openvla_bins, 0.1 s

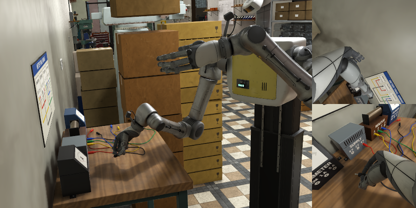R -174 233 1429, -26 89 -37, -62 14 77, 0, tips 18 38 122, 19 61 124, 7 48 68, -11 47 60. L 50 -157 993, -80 -4 60, 54 -48 69, 104, tips 9 10 133, 25 -112 135, 7 -113 135, -11 -113 131. Base. Camera 656, -6 -96 -27

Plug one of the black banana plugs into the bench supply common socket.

118 128 133 125 143 130 0 128 126 129 127 130 130 128 128 128 128 128 128 128 128 128 128 128 128 255 128 128 128 128 128 128 128 128 128 128 128 128 128 128 128
